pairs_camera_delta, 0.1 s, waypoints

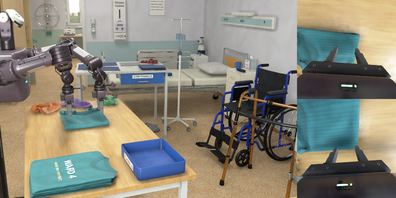R -466 78 1915, -1 96 29, 34 28 -90, 55. L -292 62 1978, 0 96 27, 35 26 -90, 55. Base. Camera 1530, 0 -96 -27

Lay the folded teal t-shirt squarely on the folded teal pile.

R: position x=+4 y=+15 z=-10 rotation rx=+0.3 ry=-0.1 rz=+0.1 | L: position x=+5 y=+16 z=-10 rotation rx=-0.3 ry=-0.2 rz=+0.2 | base forward=+0 left=+0 turn_left=+0.0
